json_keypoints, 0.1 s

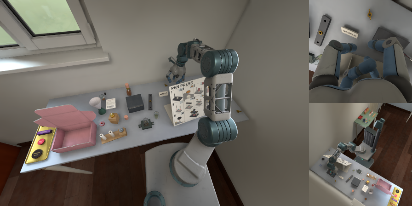R 629 -55 952, 4 11 -99, -25 -96 -12, 34, tips 0 -26 157, 39 0 158, 0 26 158, 24 0 98. Base. Head -6 54. Camera 12 155 1555, 58 -6 -81, -10 -100 0
{"arm": {"points": [624.5, -68.8, 1071.4, 635.4, -29.6, 955.3, 622.1, -81.1, 949.1], "thumb": [0.0, -26.2, 157.3], "index": [38.9, 0.0, 157.7], "middle": [0.0, 26.4, 157.8], "ring": [23.6, 0.0, 98.4]}, "base": [0.0, 0.0, 0.000], "head": [-0.098, 0.950]}

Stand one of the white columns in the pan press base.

{"arm": {"points": [602.0, -23.3, 1070.6, 609.8, 21.6, 956.5, 603.6, -30.4, 947.9], "index": [39.0, 0.0, 157.6], "middle": [0.0, 25.8, 157.8], "ring": [23.3, 0.0, 98.8]}, "base": [-0.2, 0.0, 0.000]}
